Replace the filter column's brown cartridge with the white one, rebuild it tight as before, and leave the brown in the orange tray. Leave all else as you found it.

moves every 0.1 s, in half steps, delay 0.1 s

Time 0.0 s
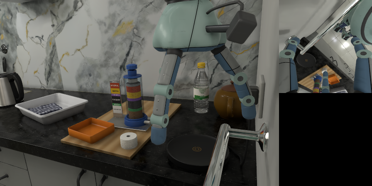C517 R516531326501600501401501513142t500418647i571541647m429541647e445427296

hold
B505501500
B517503500
B532505500
B545507500
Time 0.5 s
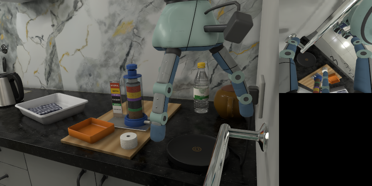C517 R516530329501600501401501513142t500418647i571541647m429541647e445427299

B551508499
B551509499
B543507500
B530505500
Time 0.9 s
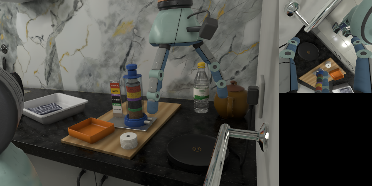C517 R515531355501600500401501513142t500418647i571541647m429541647e444427325

B513502500
hold
hold
hold
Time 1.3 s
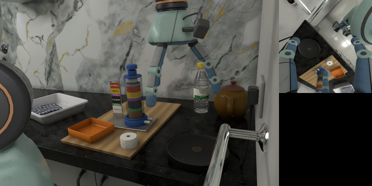C517 R515531358501600500401501513142t500418647i571541647m429541647e444427329

hold
hold
hold
hold
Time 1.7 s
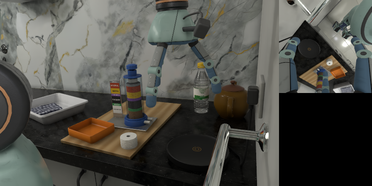C517 R515531358501600501401501513142t500418647i571541647m429541647e444427328

hold
hold
R498486508500514500500t500509500i492495500m508495500
R494470518500530500500t500512500i490494500m510494500
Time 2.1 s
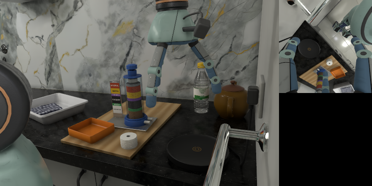C517 R515530358501600501401501515142t500418647i571541647m429541647e444427328

R488466544500548500500t500511500i490495500m510495500
R481468572500566500500t500508499i491495499m509495499
R476478593500578500500t500506500i491495500m509495500
R473488602500582500500t500505500i491494500m509494500
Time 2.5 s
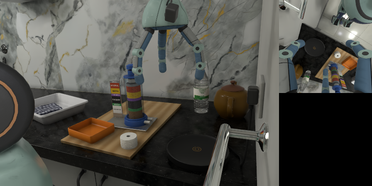C517 R512523370501600500416501554117t500432647i557533647m443533647e443427327

R471494606502584501500t500506500i490494500m510494500
R474498605502586501500t500507500i490494500m510494500
R473502607502588501500t500508500i490495500m510495500
R473502607502586501500t500508500i490494500m510494500
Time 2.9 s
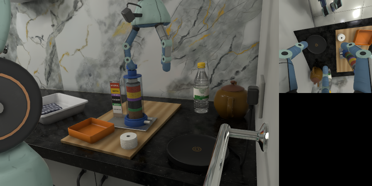C517 R505522396501600500473501596092t500441647i545526647m455526647e452428335

R472502604502584501500t500508500i490494500m510494500
R471502606503586499500t500508500i490494500m510494500
R471502606501586498500t500509500i495497500m505497500
R473502607500588500500t500511500i495497500m505497500
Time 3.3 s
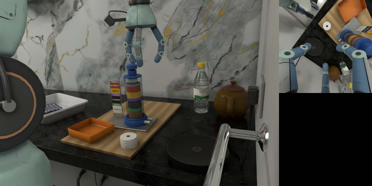C517 R499522416501600500529500596071t500450647i535520647m465520647e456431344

R473504607502586501500t500512500i496498500m504498500
R474504605503584499500t500501500i498499500m502499500
R475506599503580499500t500506498i489494497m511494497
R477506591503574499500t500505500i499499500m501499500
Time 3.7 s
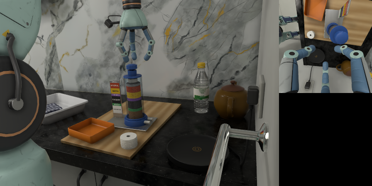C517 R493522439501600499580500560059t500459647i531518647m469518647e460438360

R483508569503556499500t500509498i491495497m509495497
R489510542500536500500t500502501i504502501m496502501
R495506520502520501500t500500501
Rt500499501
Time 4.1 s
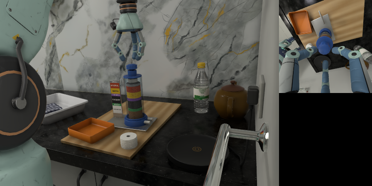C517 R490524452500600499596500526047t500466646i526515646m474515646e462445372

hold
hold
hold
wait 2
R498504499498534499500
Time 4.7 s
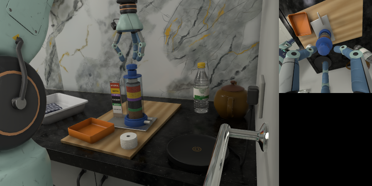C517 R490524452500600500597500525053t500465647i530517647m470517647e462445372

R497510498499570497500
R498512496501582498500
R498510496500582500500
R499510497500584500500
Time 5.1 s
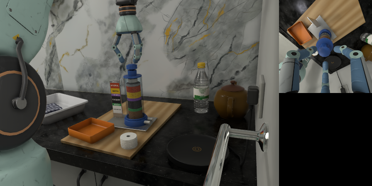C517 R489525452500600500599500484053t500465647i530517647m470517647e462445372

R498512499501586498500
R498512499501584498500
R500510500498584499500
R500510500498584499500
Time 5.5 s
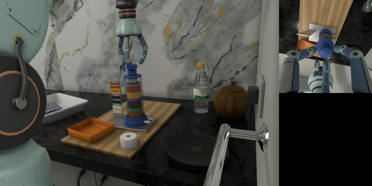C517 R489528451500600500569500428053t500465647i530517647m470517647e462445372

R500512500501584498500
R500512500501584498500
R500510500500578500500
R500506500500546500500
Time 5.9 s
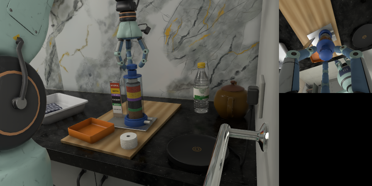C517 R489530451500600500512500401053t500465647i530517647m470517647e462445372

R500502500500516500500
hold
hold
hold
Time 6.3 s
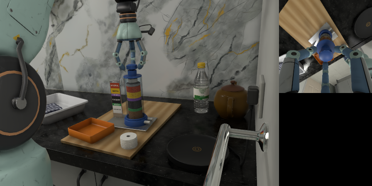C517 R489531451500600500491500400053t500465647i530517647m470517647e462445373

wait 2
Rt500505500i496498500m504498500
hold
Rt500505500i496498500m504498500
Rt500505500i496498500m504498500
Rt500505500i496498500m504498500
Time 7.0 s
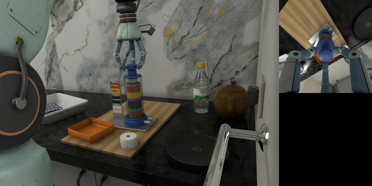C517 R489531451500600500491500400044t500470647i526515647m474515647e462445373

Rt500505500i496498500m504498500
Rt500505500i496498500m504498500
Rt500505500i498499500m501500500
Rt500501499i498499499m503499499
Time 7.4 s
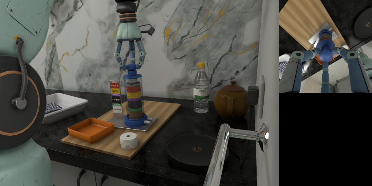C517 R489531451500600500491500400036t500476647i523513647m477513647e462445373

Rt500504498i494496497m507496497
R500500500500476500500
R500500500500434500500m506496498
R498500499500406500500m506497498
R498500499500398500500
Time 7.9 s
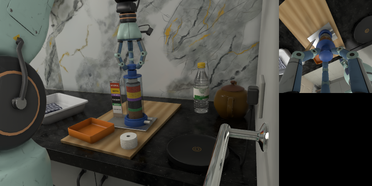C517 R489531451500600500514500401034t500476646i522513646m477513647e462445373

R500498500499420502500
R500498500499462502500
R500500500
hold
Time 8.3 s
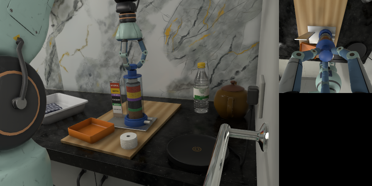C517 R489531451500600499564499423034t500476646i522513646m477512647e462446373

hold
hold
R500500500500456500500
R498500499502414501500i496496499m507498498
R498498499502400501500
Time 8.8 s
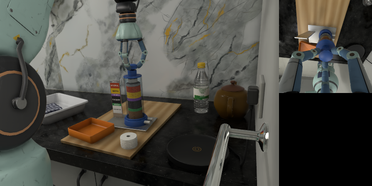C517 R489531451500600499574500433034t500476646i522513646m477512647e462445373

R498498499499398502500
R500500500499396502500
R500500500499398502500
R501498498500396500500
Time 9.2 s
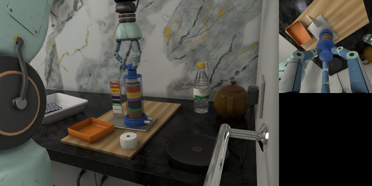C517 R488531451500600500600500503034t500476646i522513647m477513647e462445372

R501500498502398501500
R501500498501396503500
R500498500499398502500
R500500500499398502500
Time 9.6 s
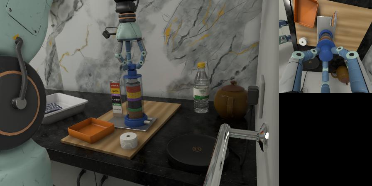C517 R489531451500600500569500573034t500476647i522513647m477513647e462445372

R500500500500398500500
R501498498500396500500
R501500498499398502500
R500500500499396502500
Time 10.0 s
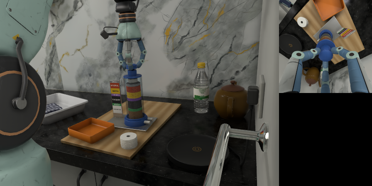C517 R489531451500600500498500600034t500476647i522513647m477513647e462445372

R500498500499396502500
R500498500500396500500
R502500501500398500500
R500500500499398502500
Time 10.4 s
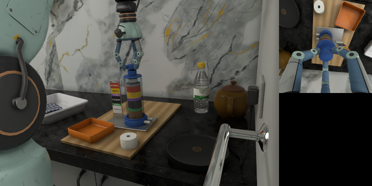C517 R489531451500600500422500562034t500476647i522513647m477513647e462445372

R500500500499396502500
R502500501500396500500
R500498500502396501500
R500498500499396502500
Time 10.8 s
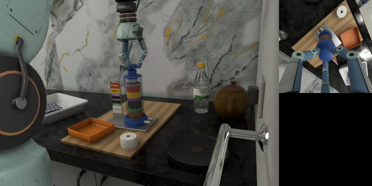C517 R489531451500600500400500499034t500476647i523513647m477513647e462445372

R500500500499398502500
R499500502500398500500
R500498500502404501500
R500500500500440500500
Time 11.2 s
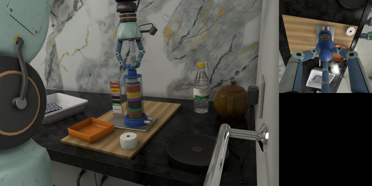C517 R489531451500600500430500429034t500476647i522513647m477513647e462445372

R500500500500480500500i495497498m506498498
hold
hold
R500500500500504500500t500503499i496498499m504499499
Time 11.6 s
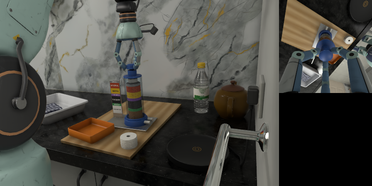C517 R489531451500600500452500412034t500476647i522513647m477513647e462445372

R500500500500510500500t500501500i499499500m502499500
R500500500500518500500t500499500i501501500m499500500
R500500500500530500500t500497500i503502500m497501500
R500500500500562500500t500495500i504503500m495502500
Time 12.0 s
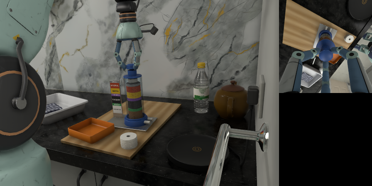C517 R489531451500600500445500416036t500475647i523512647m477514647e462445372

R500500500498594499500t500494500i504503500m495502500
R500500500499606497500i502502500m498501500
R500500500501608498500
R500500500501608498500
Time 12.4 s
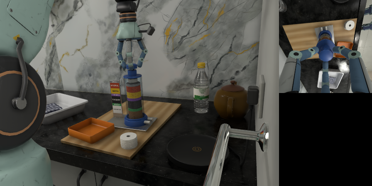C517 R489531451500600500407500463046t500469647i527516647m472516647e462445372

R500500500500610500500
R500500500500610500500
R500500500498610499500
R500500500498608499500
